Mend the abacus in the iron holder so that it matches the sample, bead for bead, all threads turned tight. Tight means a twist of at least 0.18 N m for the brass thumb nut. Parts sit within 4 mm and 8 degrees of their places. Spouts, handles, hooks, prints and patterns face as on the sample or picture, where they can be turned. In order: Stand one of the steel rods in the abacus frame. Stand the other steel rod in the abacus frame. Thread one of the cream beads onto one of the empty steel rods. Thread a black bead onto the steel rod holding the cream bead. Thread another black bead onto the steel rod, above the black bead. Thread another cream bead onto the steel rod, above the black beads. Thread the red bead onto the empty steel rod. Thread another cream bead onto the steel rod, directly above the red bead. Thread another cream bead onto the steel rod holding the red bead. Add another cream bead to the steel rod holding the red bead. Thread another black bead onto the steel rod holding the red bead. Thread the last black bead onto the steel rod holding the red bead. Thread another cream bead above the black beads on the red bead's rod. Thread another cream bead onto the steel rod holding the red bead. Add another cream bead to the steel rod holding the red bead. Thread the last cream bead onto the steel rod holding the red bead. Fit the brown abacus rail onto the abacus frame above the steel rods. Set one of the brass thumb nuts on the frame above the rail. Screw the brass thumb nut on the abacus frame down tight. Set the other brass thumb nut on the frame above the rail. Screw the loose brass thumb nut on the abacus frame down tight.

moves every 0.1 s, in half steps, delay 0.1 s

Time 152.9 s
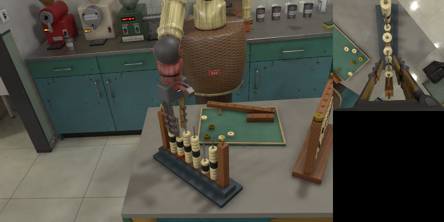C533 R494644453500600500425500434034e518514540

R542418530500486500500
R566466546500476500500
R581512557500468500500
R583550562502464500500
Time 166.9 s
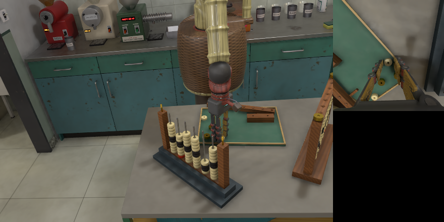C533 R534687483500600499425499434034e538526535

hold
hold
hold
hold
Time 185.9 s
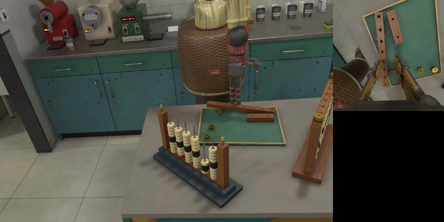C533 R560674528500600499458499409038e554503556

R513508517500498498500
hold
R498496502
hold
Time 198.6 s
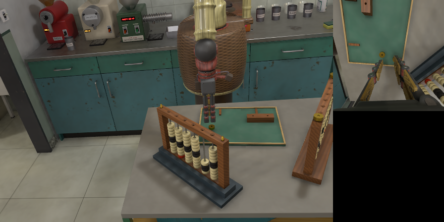C533 R525672496500600500499500400035e532509547

R509536533500486498500
R504516518500492498500
hold
hold
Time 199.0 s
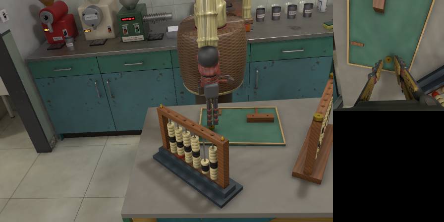C533 R527679502500600500509500400035e533514545

hold
R498510500
R496522500500498500500
R498528502
R498524500498498500500
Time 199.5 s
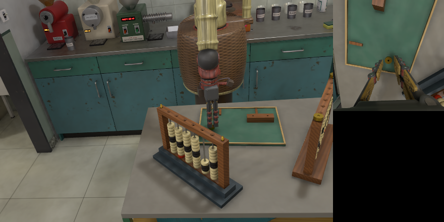C533 R527683502500600500510500401035e532517543

R500522502
R500518502500500500479
R500510504500504500500
R498502504500506500500
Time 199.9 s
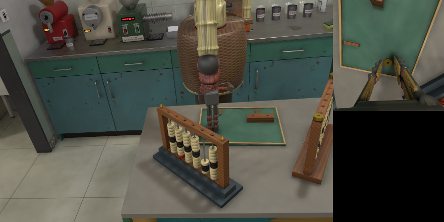C533 R527688502500600500510500400035e532521541

R498496502500506500500
hold
hold
hold
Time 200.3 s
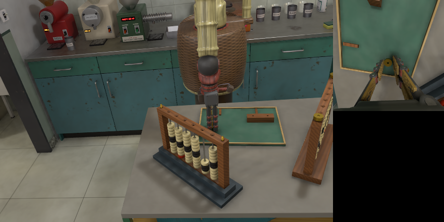C533 R527688502500600500507500400024e532521541

hold
hold
R498466502498498500500
R494432497498494500500
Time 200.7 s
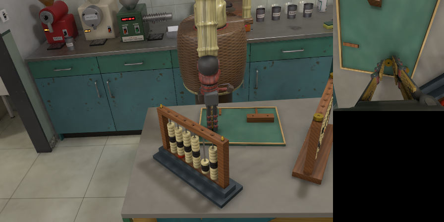C533 R527687502500600500507500400023e532521541

R481402488500486500500
R470398481502476500500
R459408468500468500500
R453428464502462500500
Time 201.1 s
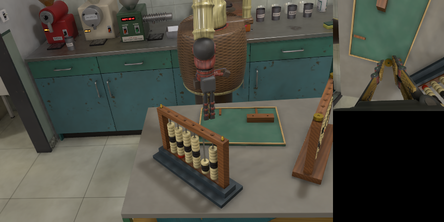C533 R521666498500600499523499403023e530506550

R449438459502460500500
R449442461500460500500
R451440464500460500500
R451440465498460500500
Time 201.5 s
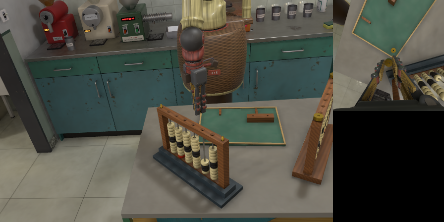C533 R512656490500600500547500411023e527503552

R451440465500460500500
R451440464500460500500
R451442462500460500500
R451442462498460500500
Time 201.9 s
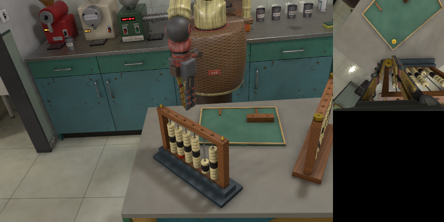C533 R501644483500600500570500429023e522500554

R451440464498462500500
R453438466500462500500
R453440466500460502500
R453442464500460502500
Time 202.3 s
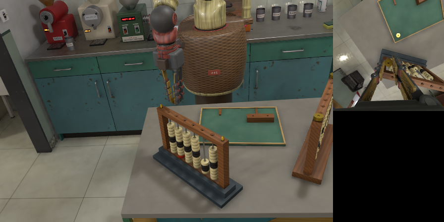C533 R491632475501600500587499451023e518498555

R457444464498462500500
R460452470500466500500
R470462479500474500500
R481472486500484500500
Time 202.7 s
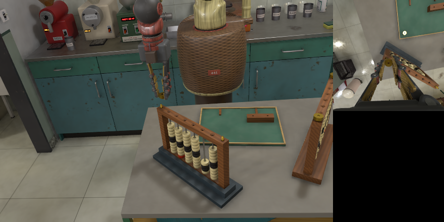C533 R482622468501600500597500476023e515499554

R493484493498492502500
hold
hold
R502494504500500500500
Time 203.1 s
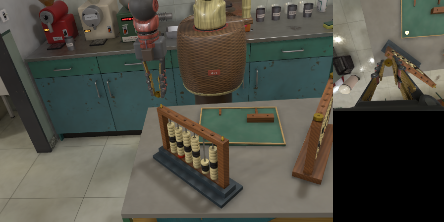C533 R480619466500600500598500481023e514499554

hold
R501508506
R505528514
R504538518
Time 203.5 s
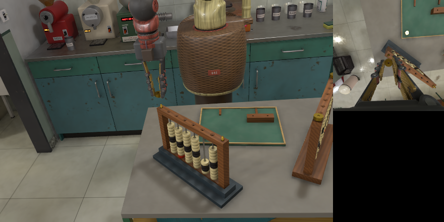C533 R480622467500600500598500481023e514500553

R505534514
R503522506
R502516504
R502512502
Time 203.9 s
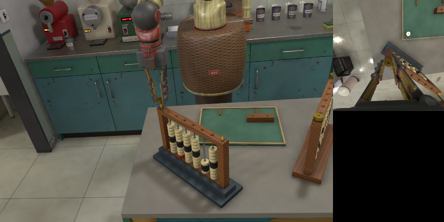C533 R480628469500600500598500481023e513501553

R502510502
R502510502
R502508504
R502506504
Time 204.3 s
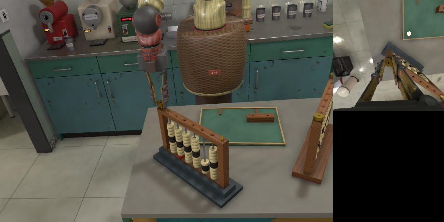C533 R480631469500600500598500481023e513503551

hold
hold
R502500502500544500500
R502500502500586500500
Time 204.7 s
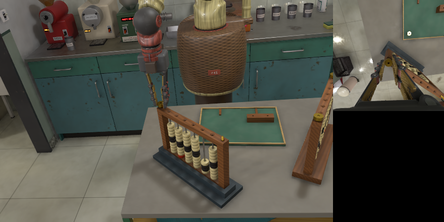C533 R480632469500600500598500479023e513503551

R502500502500606500500
R502500502500608500500
R502500502502608500500
R502500502502608500500
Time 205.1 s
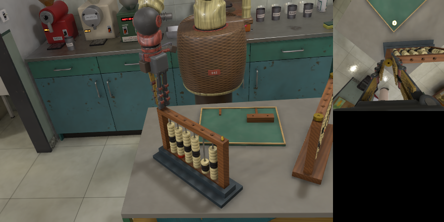C533 R480632469500600500549500413023e513504551

R502500502500608500500
R502500504500610502500
R502500504502610502500
R502500504502608500500
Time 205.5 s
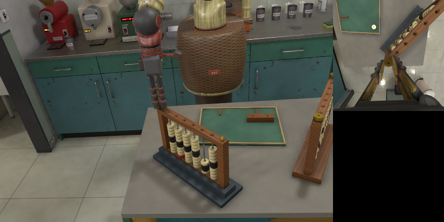C533 R480632469500600500474500403023e513504551

R502500504500608500500
R502500504500608500500
R502500504502608500500
R502500504502608500500
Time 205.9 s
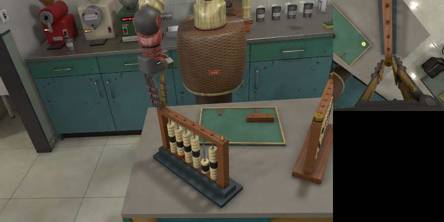C533 R480632469500600500420500440023e513503551

R502500504502610500500
R502500504502602500510
R502500504502566500506
R502500504500526500500
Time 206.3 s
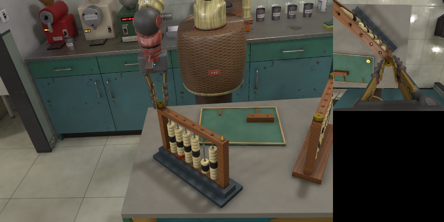C533 R480632469500600500400500509023e513504551

hold
hold
hold
hold
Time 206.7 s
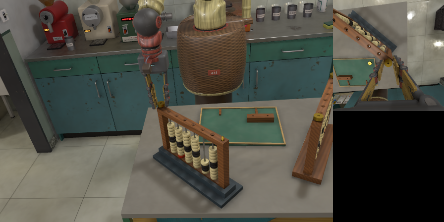C533 R480632469500600500401500514029e513504551

hold
hold
hold
R506496503
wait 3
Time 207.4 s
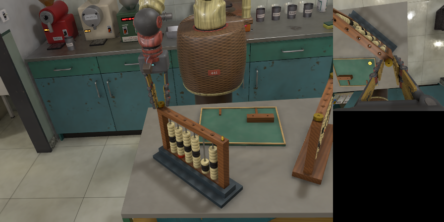C533 R481632469500600500401500514029e513504551

R502496502500486500500
R502498502500466500500
R502498502500434500500
R502498504500406500500
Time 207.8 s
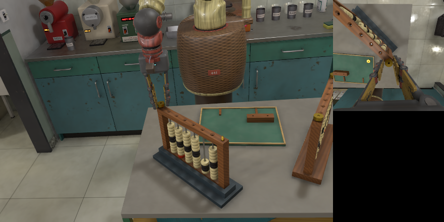C533 R480632469500600500401500489029e513504551

R502496502498394500500
R502496502498390500500
R502496504500390500500
R504496504500390500500
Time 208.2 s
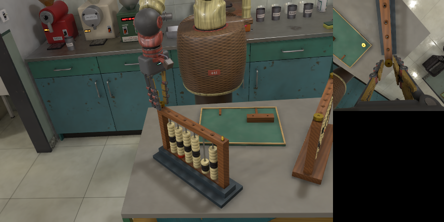C533 R480632469500600500437500422029e513504551

R504496502500390498500
R502496502500390498500
R500496502498392500500
R502496502498392500500
